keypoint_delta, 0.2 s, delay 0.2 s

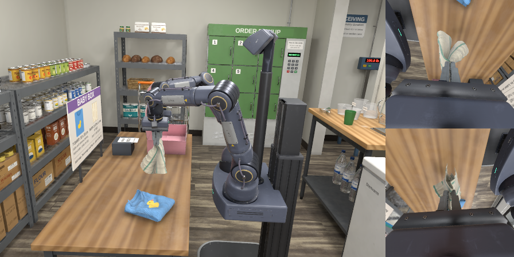R -146 454 1320, 0 97 -26, 100 0 -1, 7. L -147 454 1226, 0 97 26, -100 0 1, 2. Base. Camera 666, 1 30 95, 100 -4 0

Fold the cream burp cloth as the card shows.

R490503500504500500495500500 L491502500501501499492501500 B500500500
